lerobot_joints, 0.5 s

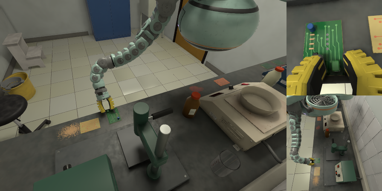R joints -17 13 -10 9 28 -30 -105, 453 348 25, -50 50 -71, 71 70 -1, 27. Torso joints 671. Camera 136 770 640, 18 -68 -71, -96 -28 3
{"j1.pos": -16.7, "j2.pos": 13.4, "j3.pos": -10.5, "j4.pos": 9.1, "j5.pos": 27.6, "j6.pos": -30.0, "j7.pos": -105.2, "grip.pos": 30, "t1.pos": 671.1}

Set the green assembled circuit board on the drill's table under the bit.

{"j1.pos": -16.6, "j2.pos": 14.1, "j3.pos": -10.4, "j4.pos": 7.5, "j5.pos": 28.3, "j6.pos": -28.7, "j7.pos": -107.0, "grip.pos": 0, "t1.pos": 671.0}
